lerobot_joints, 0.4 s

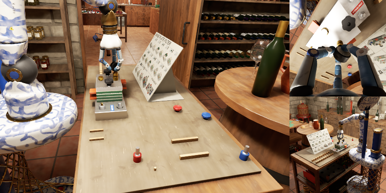R joints 3 0 19 119 1 58 3, 396 101 187, 5 3 -100, 97 22 5, 17, tips 0 -15 145, 17 8 146, -13 9 146. Torso joints 483. Base. Camera 324 -760 479, 22 86 -45, 97 -23 4
{"j1.pos": 2.9, "j2.pos": -0.3, "j3.pos": 19.0, "j4.pos": 118.7, "j5.pos": 1.0, "j6.pos": 58.4, "j7.pos": 2.7, "grip.pos": 12, "thumb_x.pos": 0.0, "thumb_y.pos": -14.9, "thumb_z.pos": 145.0, "index_x.pos": 17.4, "index_y.pos": 8.4, "index_z.pos": 146.5, "middle_x.pos": -13.0, "middle_y.pos": 9.3, "middle_z.pos": 146.2, "t1.pos": 482.9, "forward.pos": 0.0, "left.pos": 0.0, "turn_left.pos": 0.0}

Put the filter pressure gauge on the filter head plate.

{"j1.pos": 0.4, "j2.pos": 1.6, "j3.pos": 20.6, "j4.pos": 116.8, "j5.pos": -3.4, "j6.pos": 60.0, "j7.pos": 62.0, "grip.pos": 2, "thumb_x.pos": 0.0, "thumb_y.pos": -6.2, "thumb_z.pos": 140.5, "index_x.pos": -3.6, "index_y.pos": 3.4, "index_z.pos": 136.5, "middle_x.pos": 3.9, "middle_y.pos": 1.1, "middle_z.pos": 136.5, "t1.pos": 482.9, "forward.pos": 0.0, "left.pos": -0.1, "turn_left.pos": 0.0}
